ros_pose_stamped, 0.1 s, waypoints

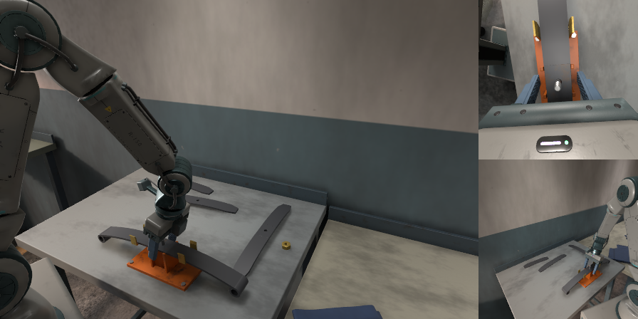R 387 29 68, -10 30 -95, 95 32 0, 64. Base. Camera 111 -562 575, 62 67 -41, 72 -69 -3
pose: {position: {x: 0.3866, y: 0.0292, z: 0.0681}, orientation: {x: -0.575, y: -0.802, z: -0.096, w: 0.131}}
gripper: {position: 0.0643}
base: {forward: 0.0000, left: 0.0000, turn_left: 0.000}

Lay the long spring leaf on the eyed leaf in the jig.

pose: {position: {x: 0.3872, y: 0.0282, z: 0.0795}, orientation: {x: -0.578, y: -0.800, z: -0.094, w: 0.132}}
base: {forward: -0.0001, left: 0.0000, turn_left: 0.001}
